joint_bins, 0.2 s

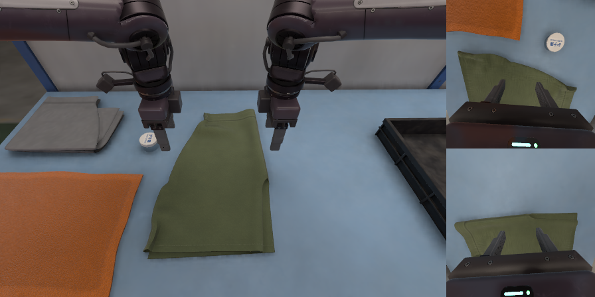R joints 130 23 -123 96 -71 34 67, 502 -117 156, 0 0 -100, -100 -1 0, 65. L joints 130 25 -124 97 -71 33 67, 501 132 155, 0 0 -100, 100 1 0, 65. Torso joints 640. Base. Head 0 49. Camera 134 0 528, 66 0 -75, 0 -100 0

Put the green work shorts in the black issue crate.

119 127 128 130 133 119 133 151 119 129 128 131 133 119 133 150 128 128 128 128 128 128
